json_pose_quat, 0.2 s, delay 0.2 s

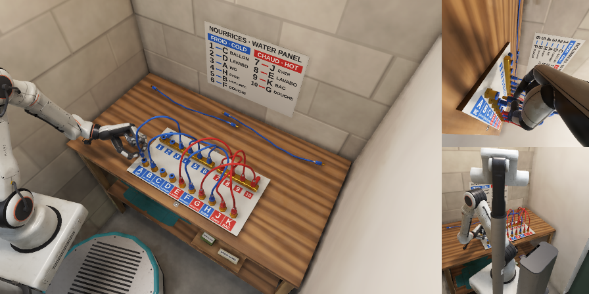R 477 -206 104, -37 -79 -48, 90 -43 2, 2, tips 24 49 155, 26 80 157, 9 64 89, -14 61 79, -31 60 72. Base. Camera -137 -713 1124, 58 14 -80, 24 -97 0
{"arm": {"position": [0.477, -0.206, 0.104], "rotation": [0.278, 0.732, 0.454, -0.426], "gripper": 0.002, "thumb": [0.024, 0.049, 0.155], "index": [0.026, 0.080, 0.157], "middle": [0.009, 0.064, 0.089], "ring": [-0.014, 0.061, 0.079], "little": [-0.031, 0.060, 0.072]}, "base": [0.000, 0.000, 0.000]}

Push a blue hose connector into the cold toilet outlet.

{"arm": {"position": [0.477, -0.205, 0.086], "rotation": [0.270, 0.733, 0.458, -0.424], "gripper": 0.000, "thumb": [0.029, 0.075, 0.141], "index": [0.031, 0.058, 0.144], "ring": [-0.014, 0.062, 0.079]}}
